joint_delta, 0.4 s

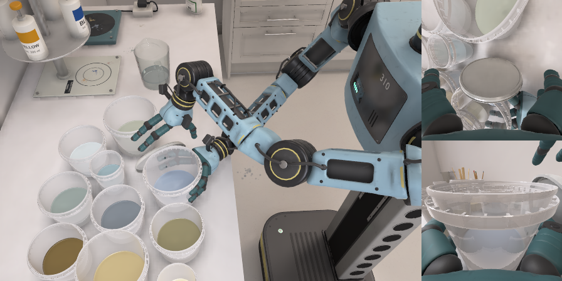R joints 16 22 -52 85 -121 -13 -122, 551 11 74, 79 61 0, 61 -79 0, 112, tips 19 -69 127, 19 71 127, -19 67 129, -19 -66 129. L joints 62 -18 -56 49 18 -91 85, 579 -84 130, 40 11 -91, -76 -52 -40, 112, tips 19 87 118, 19 -88 118, -19 -88 118, -19 88 118. Torso joints 766. Camera 486 521 874, -3 -62 -78, -100 5 0

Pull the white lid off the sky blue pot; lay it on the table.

R503501489490497492508497t500540505i500431499m500423490r500575490 L503478503397494588488500t500500499i500500500m500500500r500500500
